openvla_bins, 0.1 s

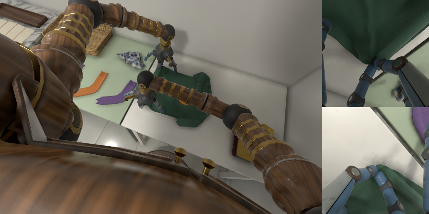R -105 -24 948, -13 36 92, 37 -85 38, 0, tips 0 -8 180, 128 0 172, 0 11 179, -124 0 174. L -2 -295 1065, -13 36 92, -37 85 -38, 0, tips 0 10 178, 115 0 177, 0 -9 181, -115 0 177. Base. Camera 915, 0 -41 -91

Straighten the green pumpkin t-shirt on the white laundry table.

127 129 131 128 128 128 0 128 128 128 128 128 128 128 128 128 128 128 128 127 129 131 128 128 128 0 128 128 128 128 128 128 128 128 128 128 128 128 128 128 128
